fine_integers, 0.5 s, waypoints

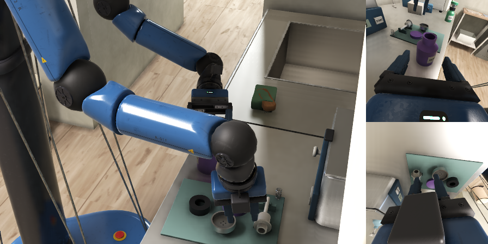R 551 -298 90, 9 26 -96, -97 -21 -14, 36. L 434 -17 64, 19 -93 -31, -98 -20 0, 84. Base. Camera 601 -983 799, -19 79 -58, 97 23 -1
55125,-29786,9024,-22534,17935,1385,3588,43364,-1696,6431,16040,-13103,11685,8400,0,0,0

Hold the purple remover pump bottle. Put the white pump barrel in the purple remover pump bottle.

58952,-30227,7226,-19609,20187,4065,3588,43357,-1698,6432,16035,-13104,11683,8400,9,0,-1
